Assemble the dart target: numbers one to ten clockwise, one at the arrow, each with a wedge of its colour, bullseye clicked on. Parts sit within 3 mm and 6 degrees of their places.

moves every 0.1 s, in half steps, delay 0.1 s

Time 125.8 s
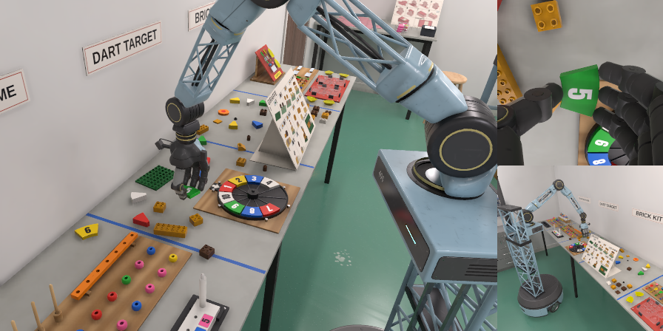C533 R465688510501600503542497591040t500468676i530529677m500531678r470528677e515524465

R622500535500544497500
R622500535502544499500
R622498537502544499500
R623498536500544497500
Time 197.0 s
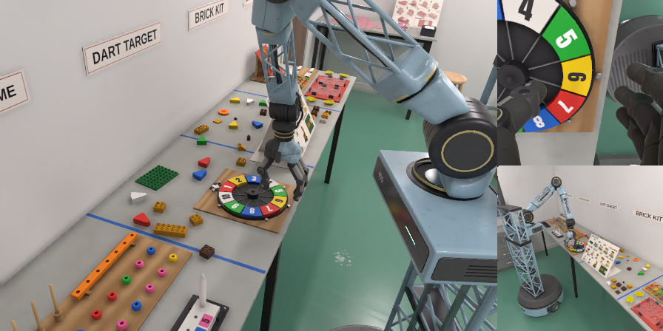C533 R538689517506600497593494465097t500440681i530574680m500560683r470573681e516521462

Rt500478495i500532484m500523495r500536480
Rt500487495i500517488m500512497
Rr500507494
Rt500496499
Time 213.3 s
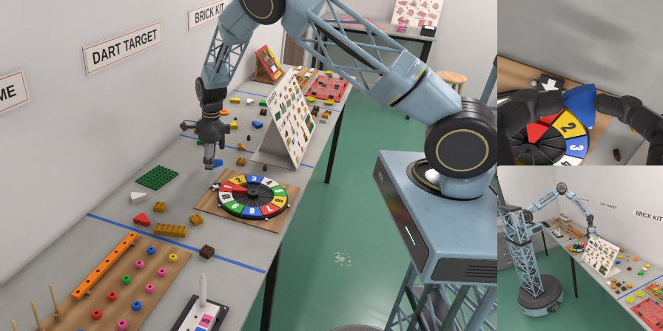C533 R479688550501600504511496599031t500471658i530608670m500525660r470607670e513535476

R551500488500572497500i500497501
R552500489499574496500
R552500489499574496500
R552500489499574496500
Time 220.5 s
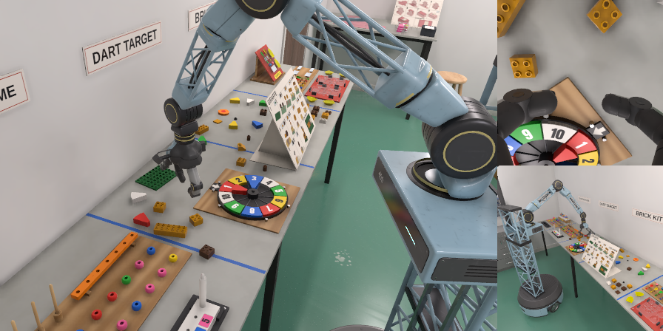C533 R460688510501600507443495582047t500464658i530622659m500534660r470625657e509528455

R448500469502430499500
R446500467502430499500
R448500469502430499500
R448500469502430499500
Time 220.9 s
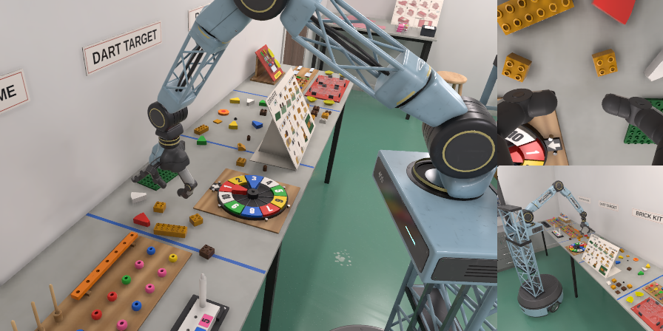C533 R449688504498600508410495544047t500464658i530622659m500534660r470625657e509529456

R448500469500430500500
R448498469501430502500
R447500472501430502500
R448504469501430502500
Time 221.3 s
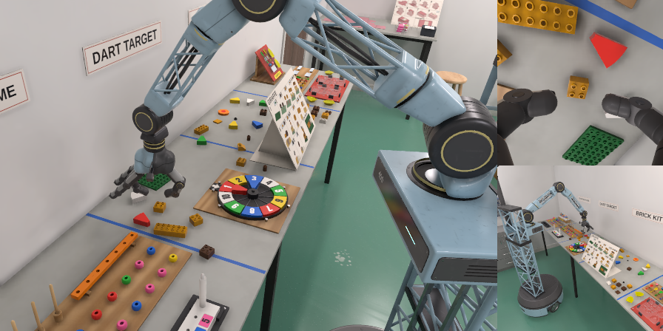C533 R438688497495600508400495495047t500464658i530622659m500534660r470625657e508531459

R446512470501430502500
R453526473502438503500
R466544480502454503500
R479552488501472502500
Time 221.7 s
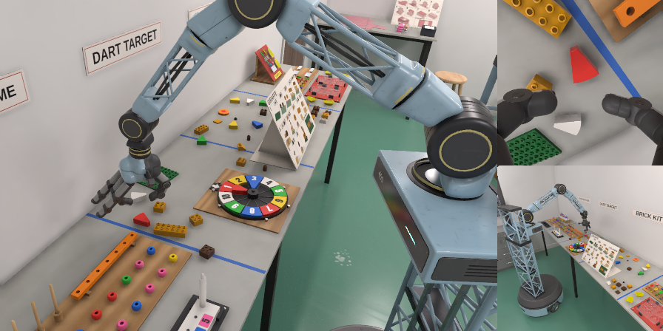C533 R428692492492599506413496451047t500464658i530622659m500534660r470625657e507536464

R491546494
R499528498
R502512499
hold
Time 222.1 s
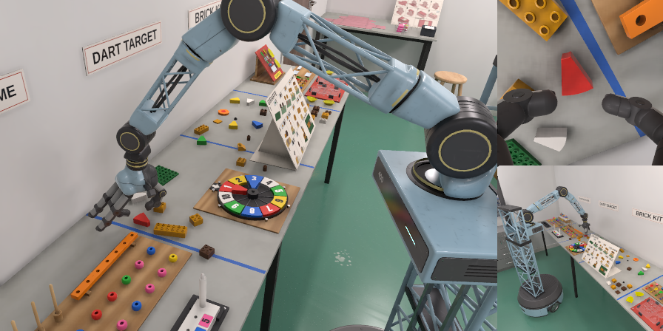C533 R426700491491599506417496444047t500464658i530622659m500534660r470625657e504543465

hold
hold
R501506502
R502512503
R502520503
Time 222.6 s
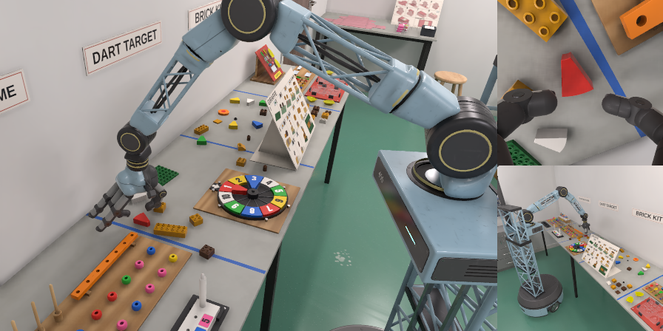C533 R426700491491599506417495444047t500464658i530622659m500534660r470625657e504544466

R501518502
R500516500
R500510500
hold
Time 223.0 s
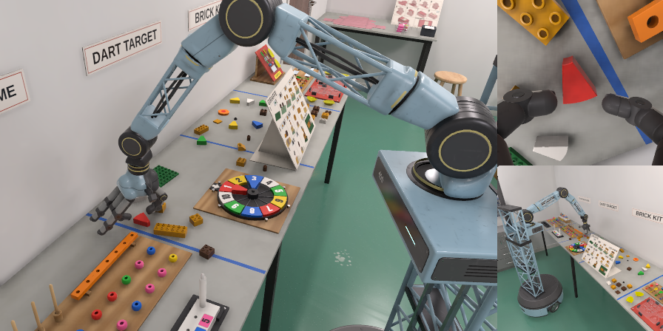C533 R426704491491599506417495444047t500464658i530622659m500534660r470625657e503546466

hold
R500500500t500501500i500503498m500498500
Rt500504500m500495500
Rt500508500m500491500
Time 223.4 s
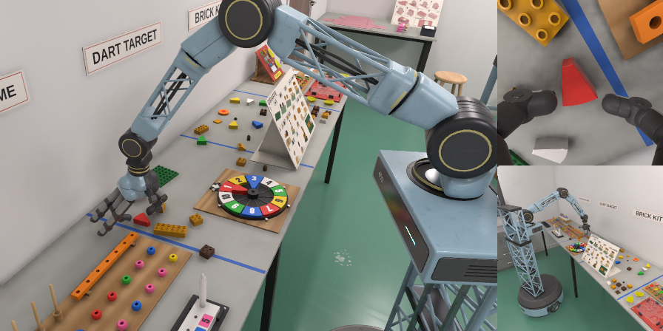C533 R426705491491599506417495444046t500464658i530623658m500533660r470625657e503547466

Rt500510500m500494500
Rt500505500m500495500
Rt500500501m500499500
Rt500499499i500498502m500496498r500499501
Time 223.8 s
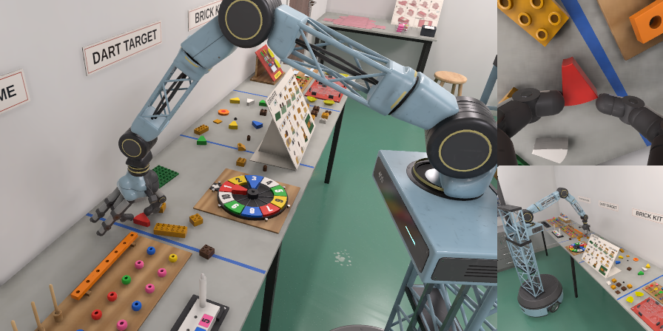C533 R426705491491599506417495444032t500471658i530624657m500527660r470625657e503547466

Ri500493506m500495498r500495504
Rt500501499r500493506
Rt500502499i500492506r500493506
Ri500492506r500492506
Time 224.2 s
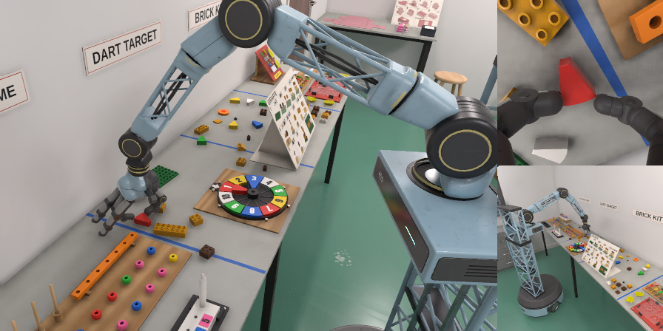C533 R426705491491599506417495444032t500470657i530619662m500525659r470619662e503547466

Ri500492506r500494504
Ri500492505r500497502
Ri500494504m500496499r500496503
R500494500i500496503r500494504
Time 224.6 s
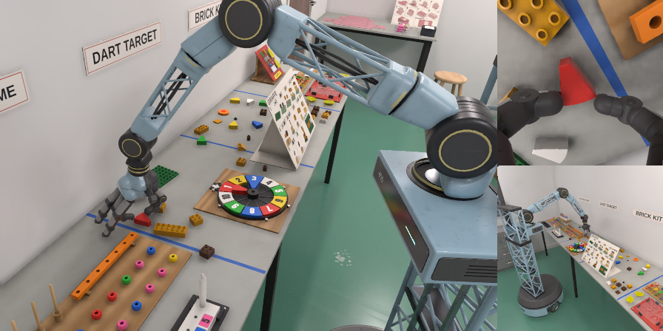C533 R426705491491599506417496444031t500470657i530609669m500525660r470613666e503547466

R500482500i500497502r500496503
R500464500
R503444500500502500500i500501499m500498500
R518436504500518500500r500502498
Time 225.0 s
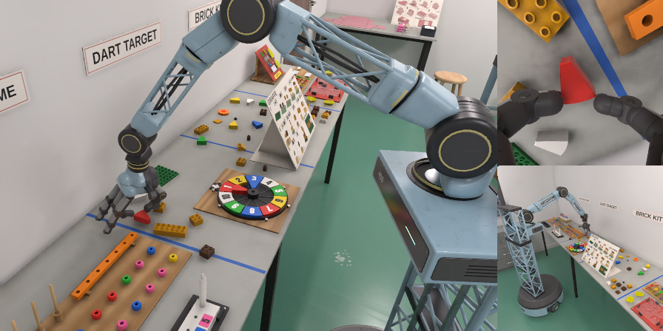C533 R426700491491599506417495444031t500470657i530605671m500524660r470609669e504544466

R541440509500542497500i500504498m500497499r500503498
R561456512500560497500t500503500i500503498r500502498
R567474513500570497500r500500499
R571488515499572498500
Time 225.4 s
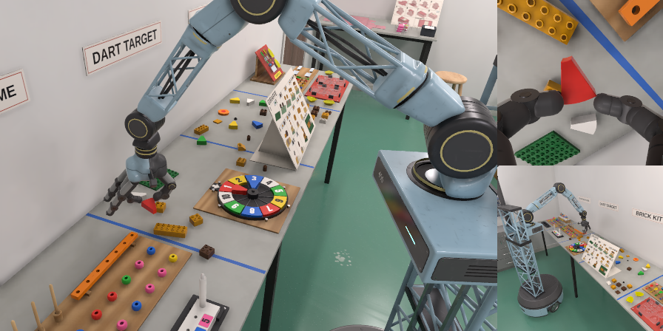C533 R435689493493599508404496472031t500471658i530609669m500525660r470611668e508533461

R571496515499574498500
R572498517500572497500m500496499r500499501
R571500515500572497500i500498501m500495498r500498502
R568500515499572498500i500497502r500497502
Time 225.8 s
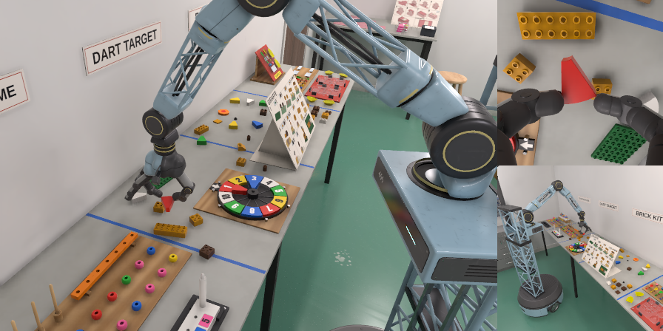C533 R449689496498600510403496523031t500471658i530610668m500525660r470610668e509527454

R572500517499572498500i500497502r500497502
R572500517499572498500r500497502e501492477
R571500515499572498500
R569500516499572498500
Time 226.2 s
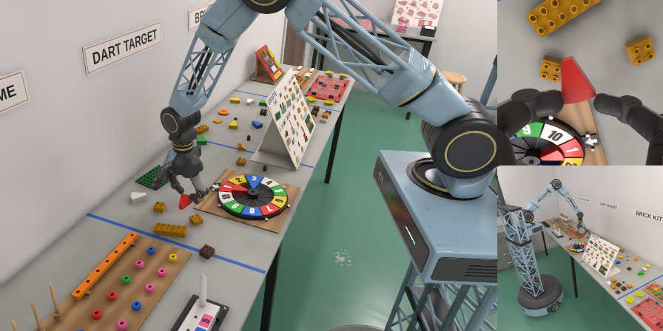C533 R464689499503600508427496568031t500471658i530607670m500525660r470606670e510524450

R569500516499572498500
R571500515499572498500
R571498515499572498500
R572498517499572498500
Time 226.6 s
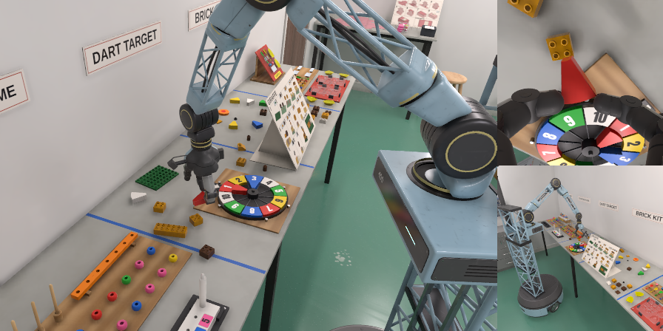C533 R478689502506600505470497595031t500471658i530606670m500525660r470606671e511523449

R573500518499572498500
R572500517500572500500
R571500515500572500500
R572498517500572500500
